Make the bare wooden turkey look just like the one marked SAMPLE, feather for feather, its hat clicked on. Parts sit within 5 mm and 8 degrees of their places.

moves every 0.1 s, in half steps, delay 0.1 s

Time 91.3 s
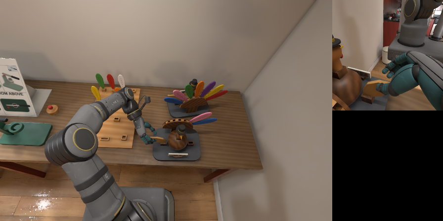C558 R497659317567574490491494401023t512521605i518557605m503557605e452591282

R391466466520538511500e502458457
R387472464521540512500
R387474464522542514500
R391476466520542515500
R396476473519544513500
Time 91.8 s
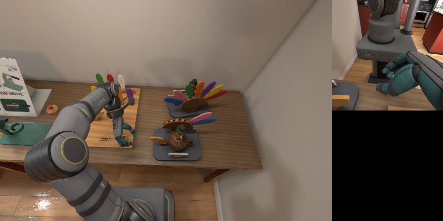C558 R472651310556581484462509408023t512521605i518557605m503557605e452581271

R401478484516544513500
R412482496514546512500
R422484508508546511500
R437486522505548511500
R450490533500548510500
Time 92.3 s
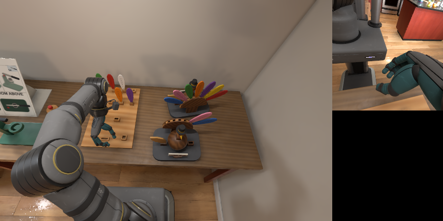C558 R454648308545587477437513424023t512521605i518557605m503557605e452578267

R464494542497548509500
R473496548494548509500
R481498553492548510500
R487498555491548509500e519524548
R492500555491548509500
